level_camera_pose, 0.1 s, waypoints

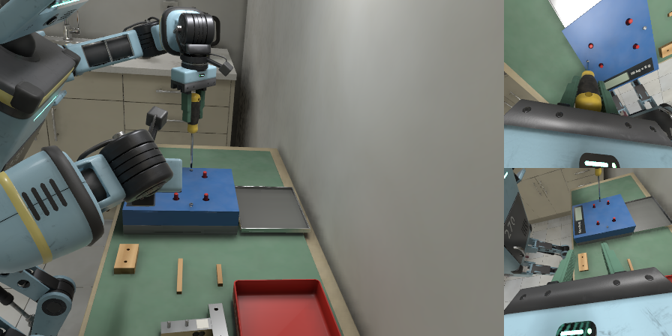R -145 355 645, -11 56 82, 99 -1 14, 48. L -116 357 1013, 0 100 0, -59 0 -81, 33. Base. Camera 1393, 4 43 90, 100 -9 0
R464589411489556582599499514048 L471589503500600500441500419033 B500500500

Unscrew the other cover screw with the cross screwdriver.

R464589411488557582599499515048 L471591503500600500433500426000
